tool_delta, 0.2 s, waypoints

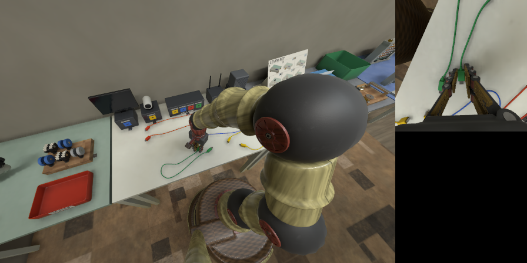R 5 725 347, 0 100 0, -82 0 57, 18. Base. Camera 745, 0 84 55, 100 0 0

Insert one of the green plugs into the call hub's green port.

R500499504501500500497 B500500500
